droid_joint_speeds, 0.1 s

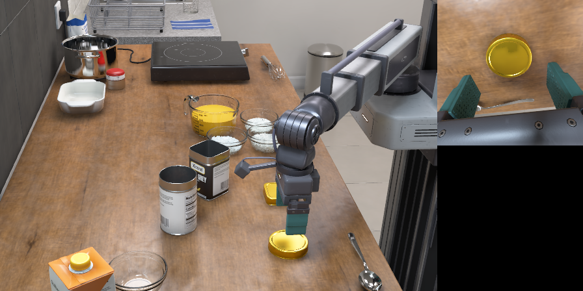R joints -54 117 117 0 -90 54, 422 514 81, 0 0 -100, 0 -100 0, 94. Torso joints 694. Camera 665 1523 738, -9 -89 -44, -100 9 2

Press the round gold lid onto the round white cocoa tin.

[0.00, 0.000, 0.000, 0.00, 0.00, 0.00, 0.00, -0.098]
